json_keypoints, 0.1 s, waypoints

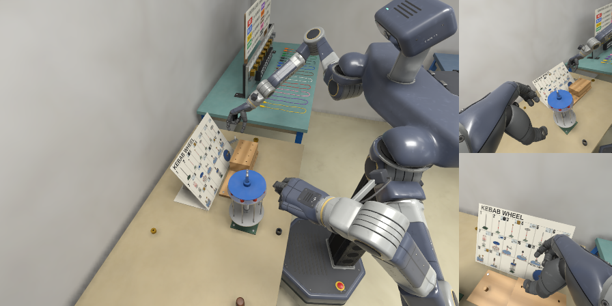R 508 -279 991, 13 49 -86, 96 -28 -1, 33, tips 15 14 124, 15 79 126, 6 44 74, -10 40 66, -21 39 60. L 333 291 1237, 0 -42 -91, -79 55 -25, 50, tips 14 -14 124, 24 -79 126, 6 -80 125, -10 -40 66, -21 -39 60. Base. Camera 460 647 1753, 6 -71 -71, -100 -5 -4
{"right": {"points": [491.8, -337.6, 1094.5, 482.7, -272.0, 991.0, 533.2, -286.6, 990.7], "thumb": [14.8, 13.9, 124.3], "index": [14.7, 79.3, 125.6], "middle": [6.2, 43.5, 74.2], "ring": [-9.8, 40.0, 66.0], "little": [-21.4, 38.9, 59.7]}, "left": {"points": [332.8, 341.0, 1345.7, 305.0, 310.3, 1227.7, 360.8, 271.4, 1245.6], "thumb": [14.4, -14.2, 124.3], "index": [23.8, -79.5, 125.5], "middle": [6.0, -79.5, 125.1], "ring": [-10.0, -40.3, 65.9], "little": [-21.4, -38.8, 59.7]}, "base": [0.0, 0.0, 0.000]}

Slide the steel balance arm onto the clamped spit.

{"right": {"points": [499.0, -399.9, 1037.5, 495.3, -334.3, 933.7, 544.6, -352.6, 933.7], "thumb": [14.9, 14.0, 124.3], "index": [14.8, 79.7, 125.5], "middle": [6.2, 43.6, 74.3], "ring": [-9.9, 41.0, 65.8], "little": [-21.2, 38.8, 59.8]}, "left": {"points": [333.0, 340.8, 1346.1, 305.2, 311.0, 1227.9, 361.0, 272.2, 1245.4], "thumb": [14.5, -14.2, 124.3], "index": [23.5, -79.9, 125.5], "ring": [-10.1, -39.5, 65.3], "little": [-20.8, -39.1, 59.0]}, "base": [0.0, -0.4, 0.001]}
